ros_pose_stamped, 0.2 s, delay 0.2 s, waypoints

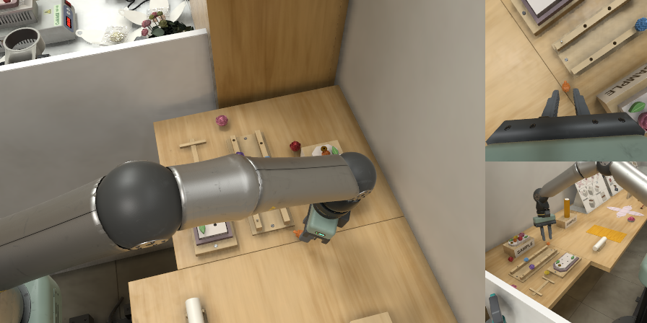R 89 -601 841, 12 21 -97, 87 -49 1, 27. Camera -297 -404 1684, 56 -11 -82, -23 -97 -4
pose: {position: {x: 0.0894, y: -0.6006, z: 0.8409}, orientation: {x: -0.858, y: -0.499, z: -0.107, w: 0.059}}
gripper: {position: 0.0269}

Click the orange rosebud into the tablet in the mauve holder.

pose: {position: {x: 0.0927, y: -0.5952, z: 0.8189}, orientation: {x: -0.855, y: -0.504, z: -0.106, w: 0.059}}
